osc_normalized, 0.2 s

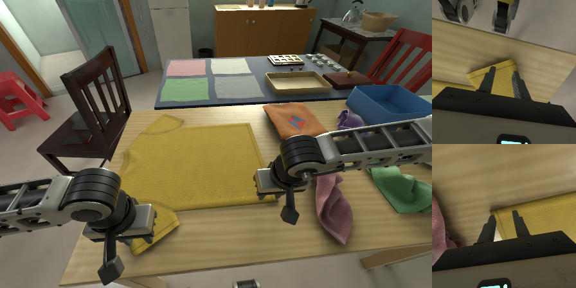R 338 -178 794, 17 -1 -99, 1 100 0, 36. L 260 156 794, 0 0 -100, 1 100 0, 36. Base. Head -6 46. Camera 120 -8 1233, 69 -7 -72, -10 -99 0

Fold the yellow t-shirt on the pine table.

[0.003, -0.003, -0.032, 0.003, 0.027, 0.000, 0.35, 0.001, 0.000, -0.035, 0.000, 0.000, 0.000, 0.35, 0.000, 0.000, 0.000, 0.000, 0.000]
